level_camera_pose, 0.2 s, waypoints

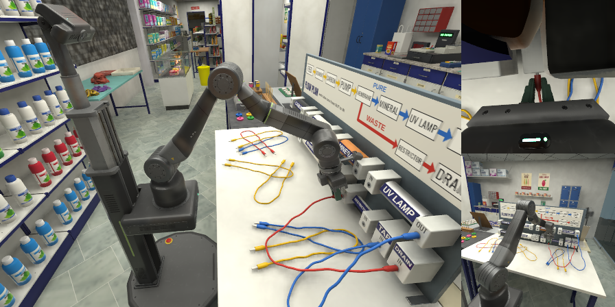R 356 552 617, 34 94 2, 6 0 -100, 12. Base. Camera 635, -2 51 86, 100 5 0
R589638404534594502506500400012 B500500500

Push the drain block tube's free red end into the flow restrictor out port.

R593638405538593502506500400000
